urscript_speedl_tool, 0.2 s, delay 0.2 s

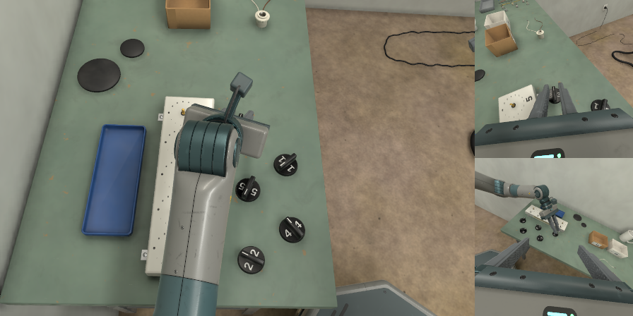R 314 326 412, -73 67 -13, -29 -13 95, 128. L 44 598 394, 21 70 68, 96 0 -30, 24. Camera 647, 6 89 45, 100 -6 0

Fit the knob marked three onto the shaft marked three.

speedl(in_tool([0.000, 0.000, 0.000, 0.00, 0.00, 0.00]), a=5) # right
rq_move(0) # right
speedl(in_tool([-0.006, -0.001, 0.006, 0.00, 0.00, 0.00]), a=5) # left
rq_move(207) # left
